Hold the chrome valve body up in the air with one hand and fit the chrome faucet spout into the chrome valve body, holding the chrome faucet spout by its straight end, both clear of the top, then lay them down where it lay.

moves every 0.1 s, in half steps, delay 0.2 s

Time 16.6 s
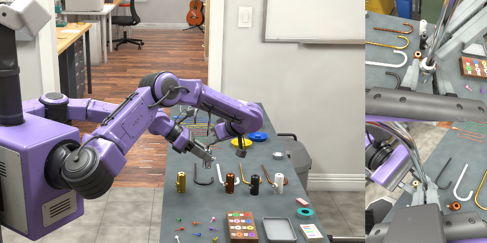C519 R522652642450560563579501562008e483586566 L523666642582557498497501400030e395624644

hold
hold
hold
R500496500
R500496500500500500532
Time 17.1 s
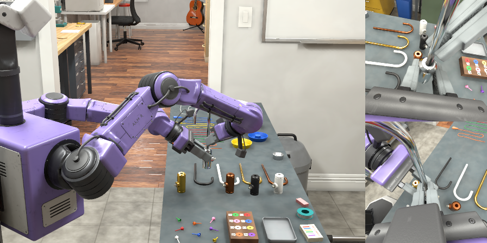C519 R522652642450560563579501562008e483586566 L523666642582557498497501400030e395624644

hold
hold
hold
hold
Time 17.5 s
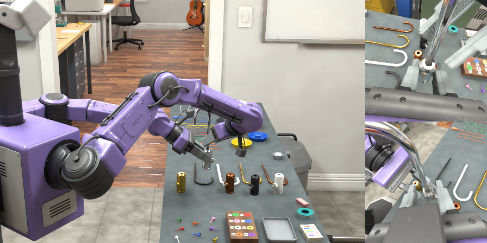C519 R522651642450560563579501562040e483586566 L523667642581558498497501400030e395624643

R507498487501500501500 L497500497500496500500
R522494471 L493504496500490500500
R540488447 L489512491500478500500
R557482424 L485522487500466500500
R562476417 L482530484500456500500
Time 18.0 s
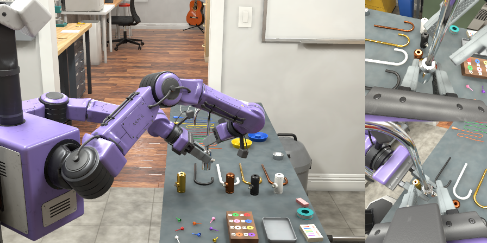C519 R524651638450559563579501562040e485586565 L522668642581558502502501400030e395623644

R557474424 L479538484499452499500
R543474441 L480542488499450499500
R532478458 L480546491500450497500
R519484473 L482550496501448499500
